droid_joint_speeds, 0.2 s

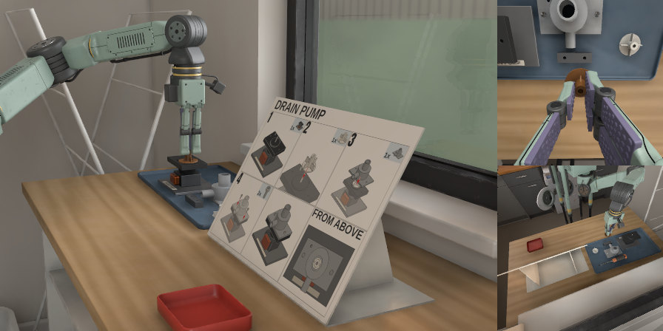R joints -42 110 76 102 68 99 -52, 682 -105 142, 0 1 -100, -21 -98 -1, 12. Torso joints 619. Base. Camera -20 -1272 403, 58 78 -22, 80 -60 0

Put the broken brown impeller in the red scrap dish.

[0.36, 0.11, 0.02, 0.19, -0.13, -0.13, -0.54, 1.00, 0.000, 0.000, 0.000, 0.00]
